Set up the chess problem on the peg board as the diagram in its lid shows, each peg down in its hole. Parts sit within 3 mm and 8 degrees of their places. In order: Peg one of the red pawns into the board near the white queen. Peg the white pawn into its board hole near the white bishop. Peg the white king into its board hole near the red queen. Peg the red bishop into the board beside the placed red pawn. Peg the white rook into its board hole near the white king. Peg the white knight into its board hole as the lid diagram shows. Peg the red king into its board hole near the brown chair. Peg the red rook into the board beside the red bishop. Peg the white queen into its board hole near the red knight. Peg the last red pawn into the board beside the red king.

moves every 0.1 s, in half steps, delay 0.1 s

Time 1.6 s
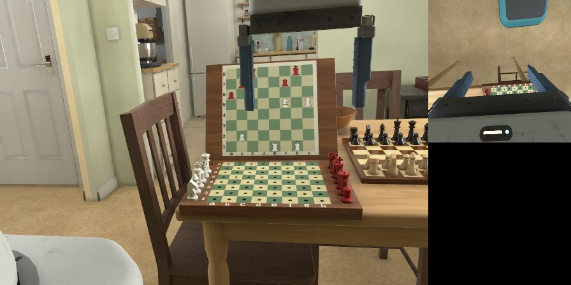C516 R524521349500600500401500517110e471400305

hold
B504500500
B514500500
B525500500
B533500500
B535500500
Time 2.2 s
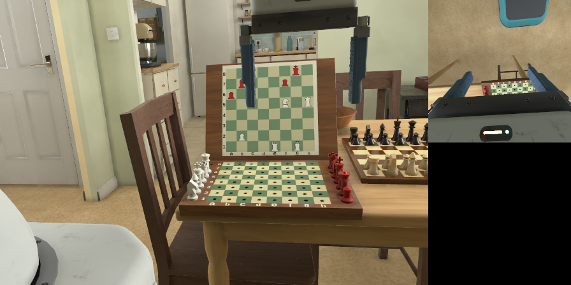C516 R525521358500600500401500517110e473400314

B531500500
B520500500
hold
hold
hold
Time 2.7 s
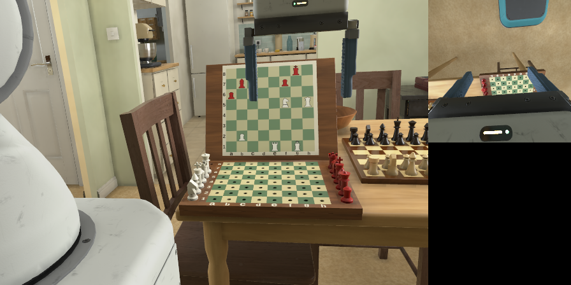C516 R527521366500600501401500517110e474400322

hold
hold
hold
hold
hold
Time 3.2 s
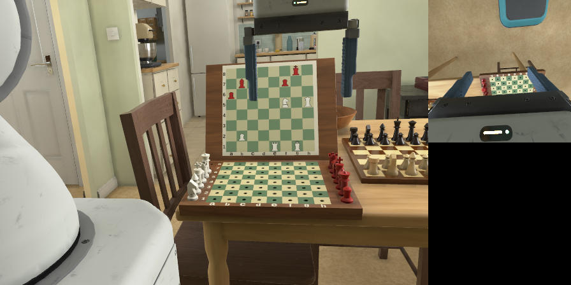C516 R527521367500600500401500517110e474400323

R507508507500500500460
R514518517500500500460
R530538535500500500460
R545556549500500500460
R552566556500500500460
R555568559500500500460
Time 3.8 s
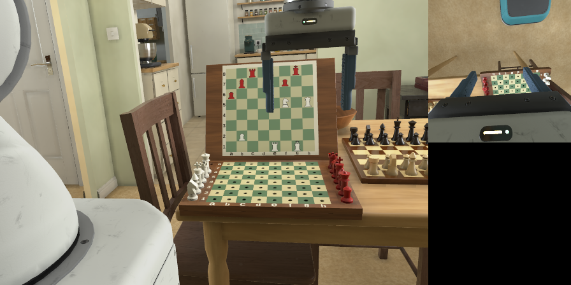C516 R534530374500600500401500517084e487406334

R553568560500500500460
R553568560500500500460
R555570559502500499463
R555568559502500499500
R553566558
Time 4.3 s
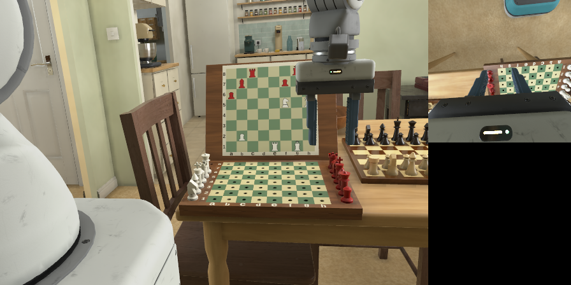C516 R548548390500600500401500517039e503422350

R549562556
R537548542
R523528525
R510510510
hold
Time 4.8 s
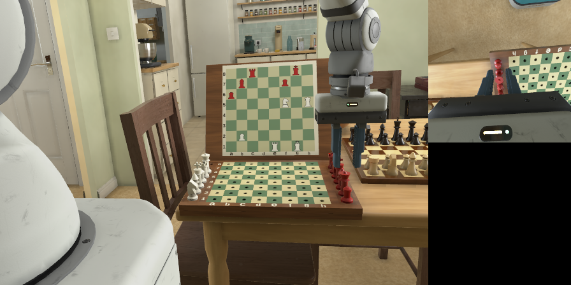C516 R557560400500600500401500517024e511433358

R500500500
hold
R500502500
R502512499
R503528498
R502544496
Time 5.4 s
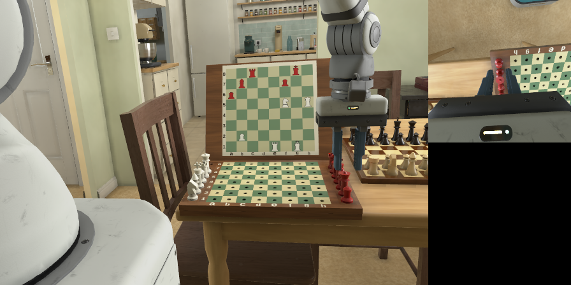C516 R558563401500600500401500517024e512435359

R500554497
R499548498
R500538500
R500522500
R500512500
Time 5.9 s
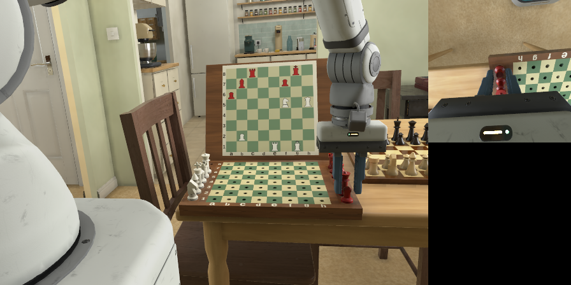C516 R558574400500600500401500517024e516442362

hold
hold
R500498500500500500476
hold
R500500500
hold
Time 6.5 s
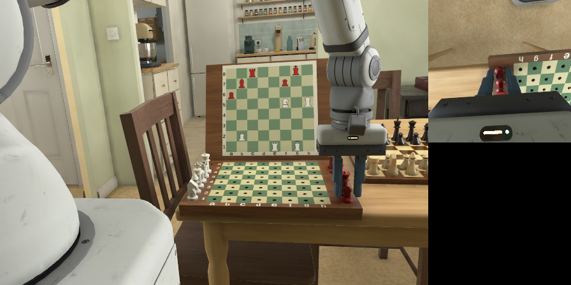C516 R558574400500600500401500517016e516442362

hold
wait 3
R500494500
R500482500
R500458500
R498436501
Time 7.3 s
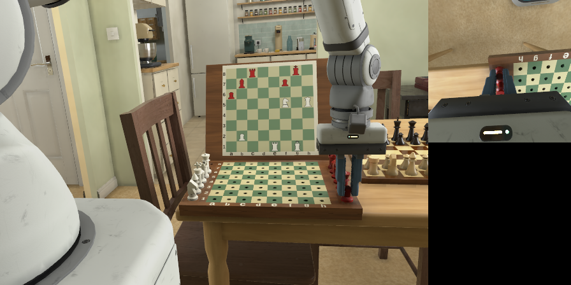C516 R558572400500600500401500517013e515440361

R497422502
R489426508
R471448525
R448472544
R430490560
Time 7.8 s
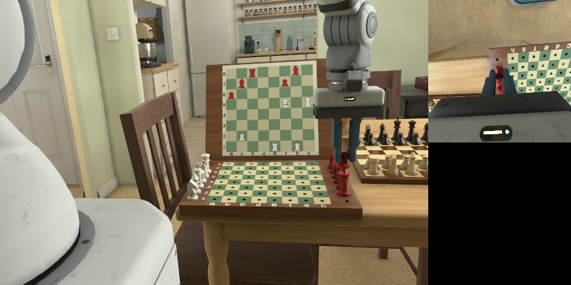C516 R552555405500600500401500517013e507430359

R420496570
R416500572
R415500573500500500500
R415500573
R413500572
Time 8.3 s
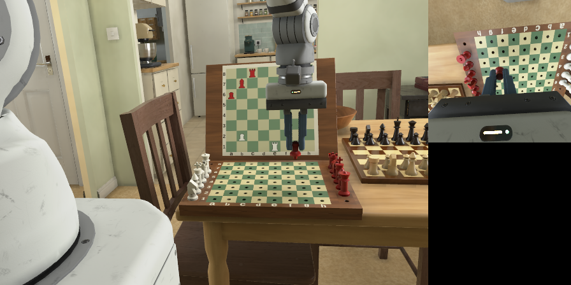C516 R533555422500600500401500517013e495431368

R413500572
R415502570
R416506572
R418516571
R430532560
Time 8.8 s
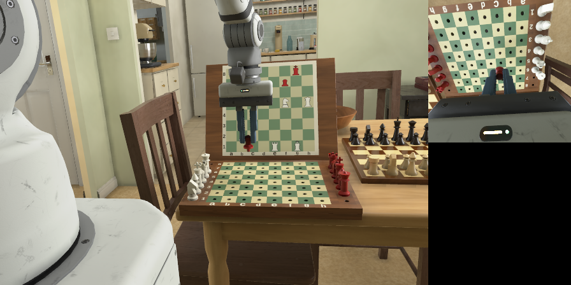C516 R511556440500600500401500517013e483435379

R446550546
R470558524
R487556509
R498538501
R502520499
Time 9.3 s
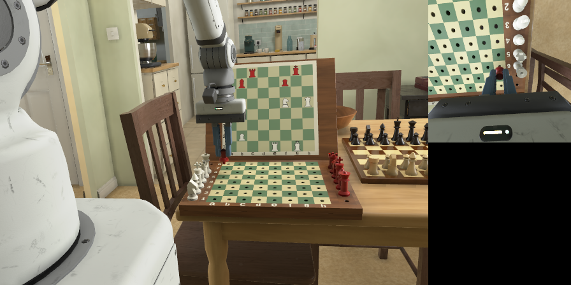C516 R501569448500600500401500517013e481444386

R502506499
hold
hold
R501502502
R501504504
hold
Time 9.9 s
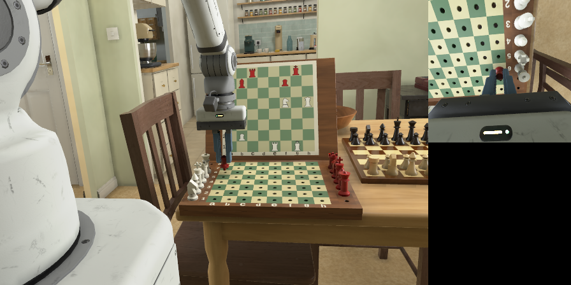C516 R502570448500600500401500517013e481445387

R501504502
R500506500
R500512500
R500514500
R500514500
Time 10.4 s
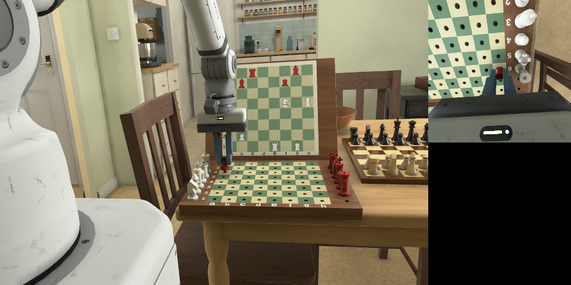C516 R502572449500600500401500517013e481447388

R500514500
R500514500
R500510500
hold
hold
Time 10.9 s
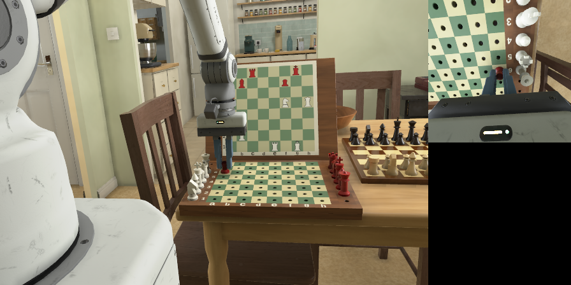C516 R502574449500600500401500517013e481448388

R500506500500500500510
R500502500
hold
hold
hold
hold
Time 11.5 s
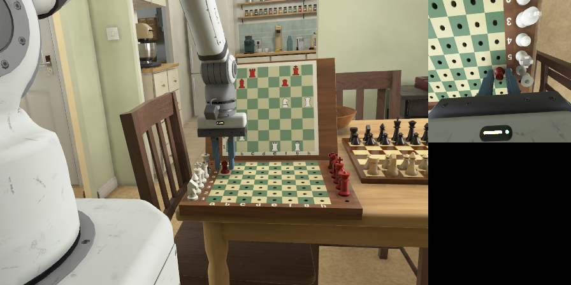C516 R502574449500600500401500517023e481448388

hold
R499492498
R499480498
R500458500
R500442500
R499440498
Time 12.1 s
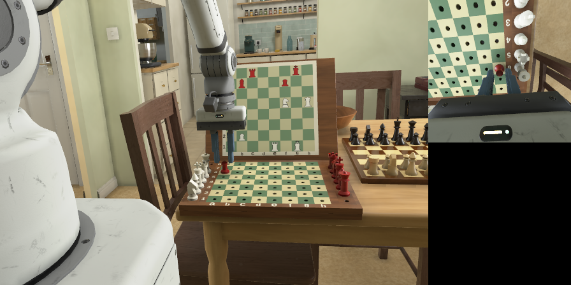C516 R502567449500600501401500517023e481443386

R491450491
R475470476
R458486461
R447498450
R444500449
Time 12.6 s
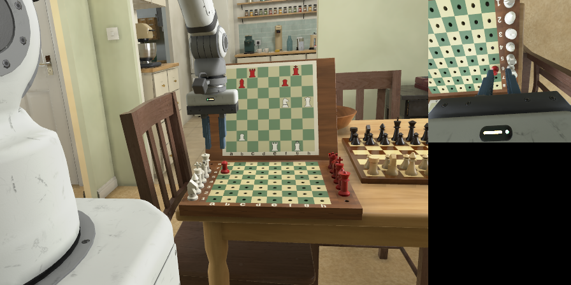C516 R494560442500600501401500517023e476434380

R457500460
R475498476
R490500490
hold
hold
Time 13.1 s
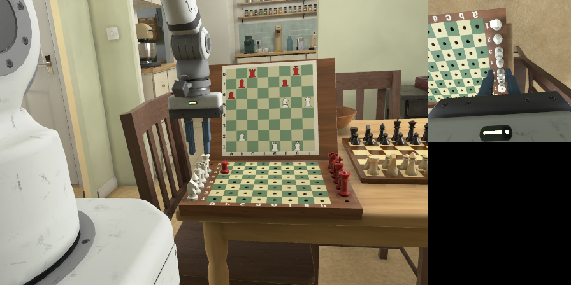C516 R488560436500600500401500517023e473430378

hold
R500514500
R498528501
R498546501
R500554500
R499550498
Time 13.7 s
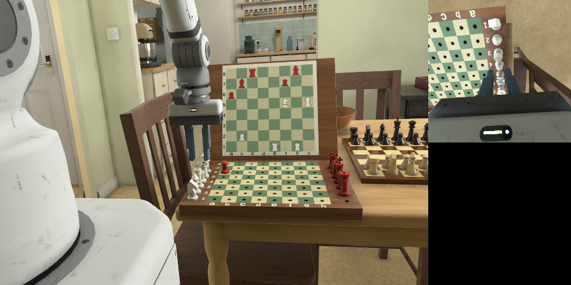C516 R488566436500600500401500517023e474435382

R500536500
R500522500
R500510500
R500504500
hold
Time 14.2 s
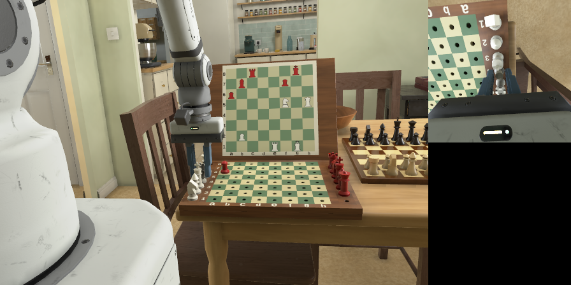C516 R488574436500600500401500517023e474439385

R500500500500500500477
hold
hold
hold
hold
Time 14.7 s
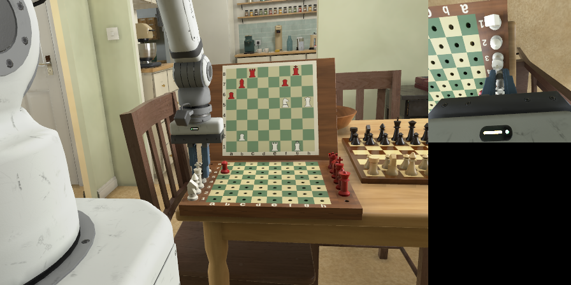C516 R488574436500600500401500517013e474439385

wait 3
R500494500
R500484500
R500460500
R500438500
R502420499
R502420496
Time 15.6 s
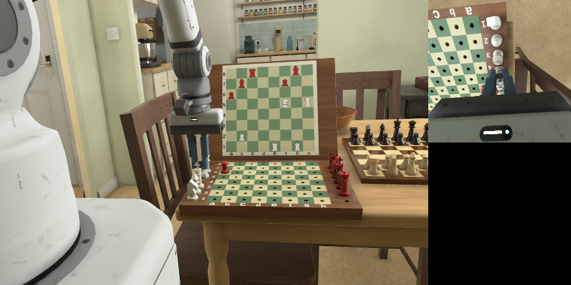C516 R488563436500600501401500517013e473432379

R507436490
R517458478
R532490465
R544520451
R550548442
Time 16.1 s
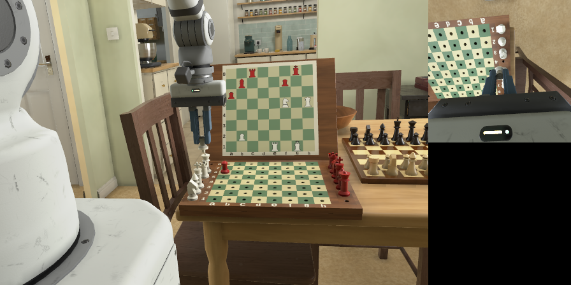C516 R492554431500600500401500517013e475425372

R550562442
R543562450
R534554461
R520536476
R507520490
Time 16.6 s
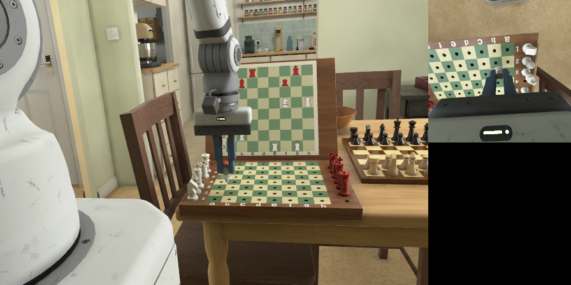C516 R503568419500600500401500517013e484431374

hold
hold
hold
R500504500
R500508500
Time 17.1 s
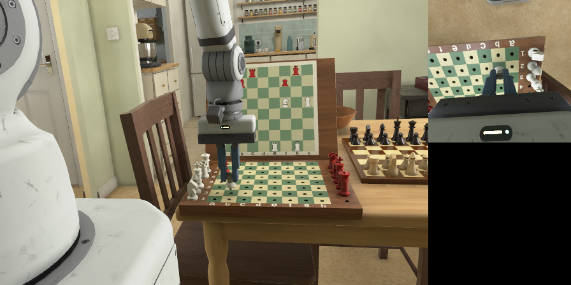C516 R504570418500600500401500517013e484431375

R500512500
R500512500
R500514500
R500514500
R500514500
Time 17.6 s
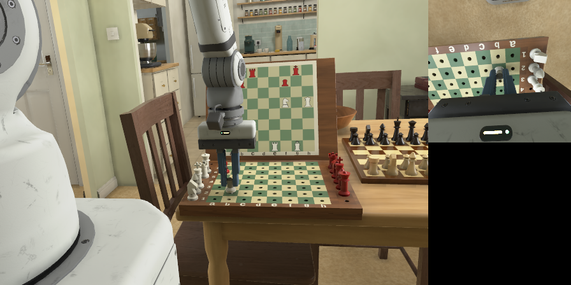C516 R504573418500600500401500517013e485434377

R500514500
hold
hold
R502506499500500500510
R502502499
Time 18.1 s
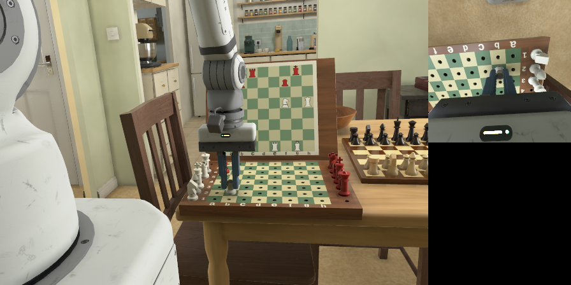C516 R504574418500600501401500517013e486434377

hold
hold
hold
hold
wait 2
R500492500
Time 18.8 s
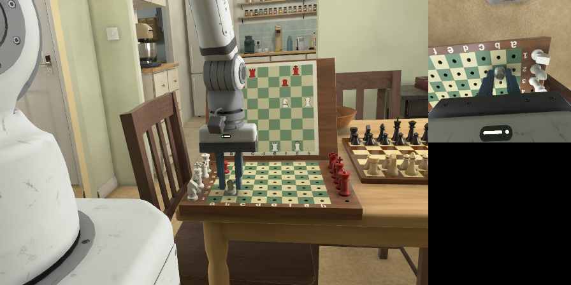C516 R504574418500600501401500517023e486434377

R500484500
R500464500
R497448500498500501504
R487440506
R474448516
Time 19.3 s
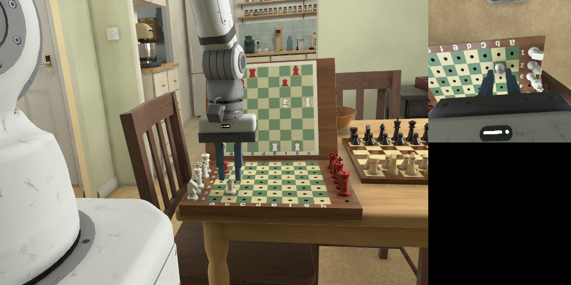C516 R503566418500600500401500517023e483428372

R456466529
R441484537
R437496540
R442500536
R460500523500500500500
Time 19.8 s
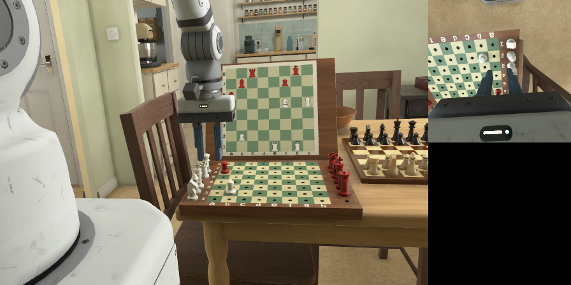C516 R491560426500600500401500517027e474427374

R478500513
R492500506
hold
hold
hold
R500510500
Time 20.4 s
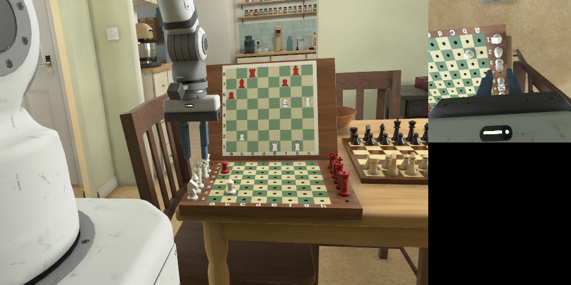C516 R486560429500600500401500517027e472427375

R500522500
R500536500
R500542497
R500538497
R500528500
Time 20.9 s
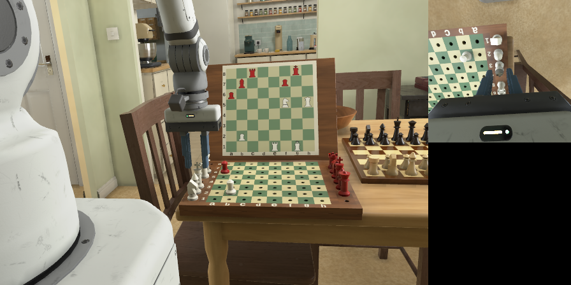C516 R487568429500600500401500517027e473432380

R500516500
R500508500
hold
R500502500
R500500500500500500473
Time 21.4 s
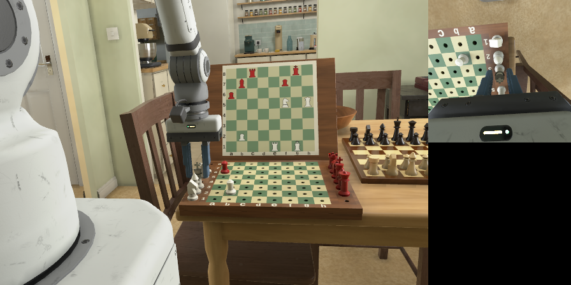C516 R487571429500600500401500517027e474434381

R500500500
hold
hold
hold
hold
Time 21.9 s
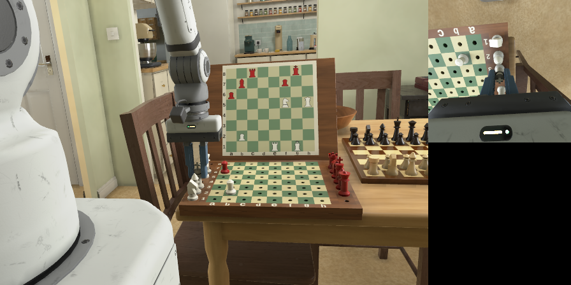C516 R487571429500600500401500517017e474434381

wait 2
R499494498
R499484498
R500460500
R505442497
R522440489
R544454479
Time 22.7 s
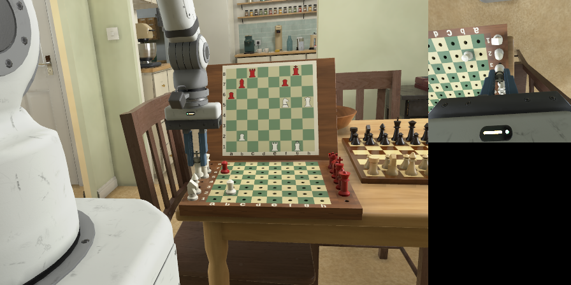C516 R488561428500600500401500517017e473428375

R568474468
R587490460
R598498455
R600500454
R598500452
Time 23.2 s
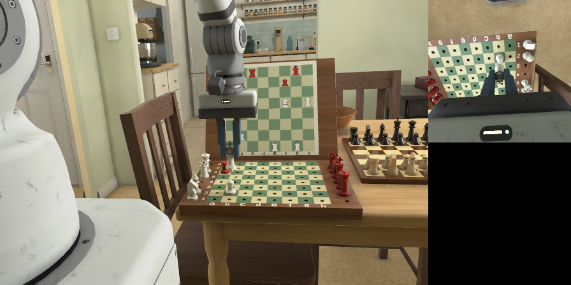C516 R510558418499600500401499517017e485425368

R598502452
R600512454
R598524455
R583534461
R566540468
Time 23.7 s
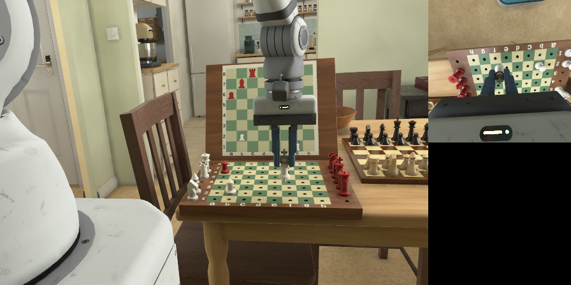C516 R534562406499600500401499517017e500429363

R539532482
R519520492
hold
hold
hold
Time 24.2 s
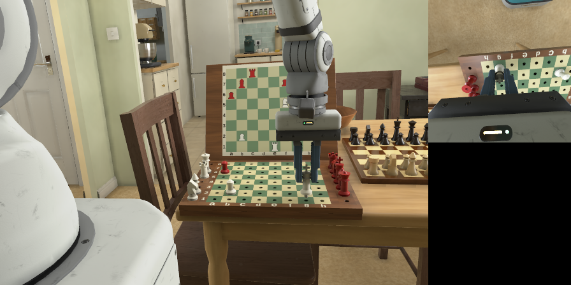C516 R540567404500600500401500517017e504433363

hold
R498504501
R498510501
R500512500
R500512500
R499514498
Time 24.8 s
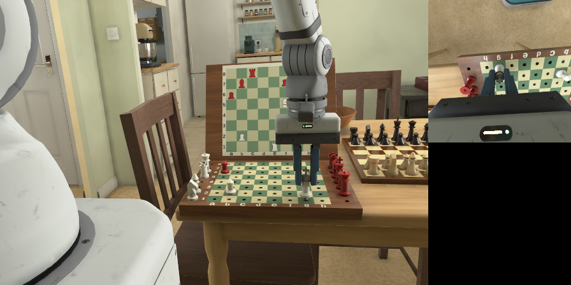C516 R539569404500600500401500517017e505434364

R499516498
R500514500
R500512500
R500510500
hold
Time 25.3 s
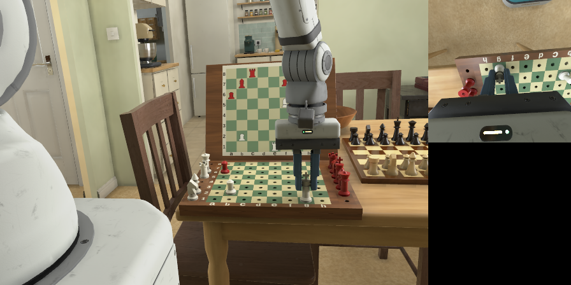C516 R539571404500600500401500517017e506435365

hold
R500506500500500500510
R500502500
hold
hold
hold
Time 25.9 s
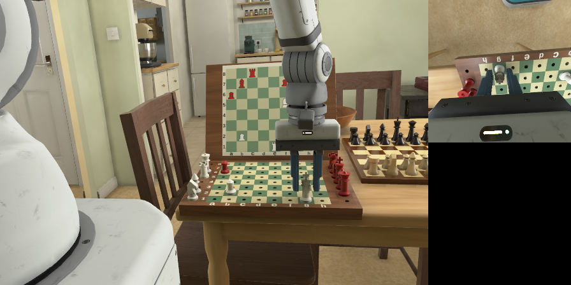C516 R539571404500600500401500517027e506435365

hold
hold
R500492500
R500482500
R500460500
R504442502
